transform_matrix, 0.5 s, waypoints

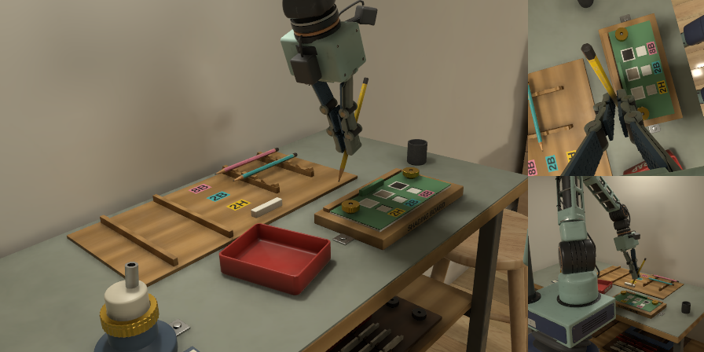R 417 32 119, -1 -33 -94, -100 1 1, 7. Base. Camera -62 663 396, 67 -63 -39, -70 -71 -6
matrix: -0.005 -1.000 -0.012 0.417 -0.943 0.009 -0.334 0.032 0.334 0.010 -0.943 0.119; gripper: 0.007
base: 0.000 0.000 0.000

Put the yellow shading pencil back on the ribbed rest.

matrix: -0.016 -1.000 -0.008 0.491 -0.974 0.013 0.228 0.034 -0.228 0.011 -0.974 0.103; gripper: 0.000
